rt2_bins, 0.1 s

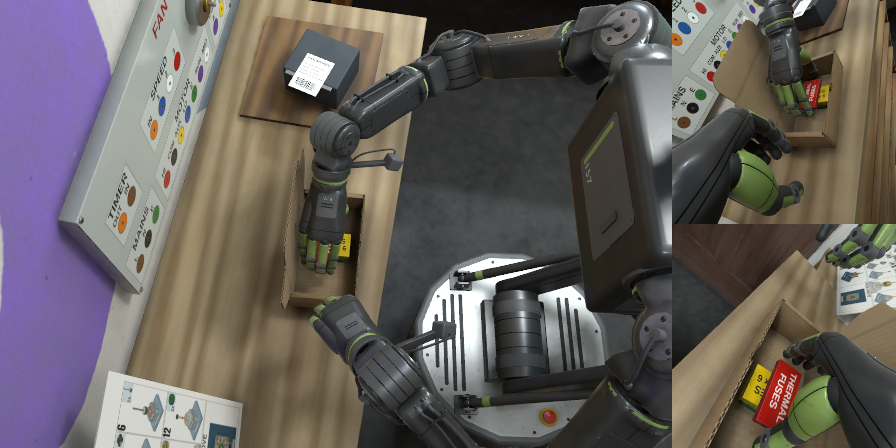R 478 -35 844, 4 -1 -100, 10 100 -1, 96, tips 15 -9 124, 22 103 125, 4 102 125, -13 103 121, -27 98 105. L 441 155 939, 4 -5 -100, -52 85 -6, 34, tips 15 -22 124, 21 -71 125, 4 -72 125, -12 -72 121, -27 -74 109. Base. Camera 461 416 1973, 1 -39 -92, -100 -3 1

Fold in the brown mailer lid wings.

0 123 128 142 126 124 123 25 128 135 129 127 123 128 128 122 128 128 122 128 129 119 133 130 122 135 126 128 139 163 128 128 128 128 128 128 128 128 128 128 128 128 128 128 128 128 128 128
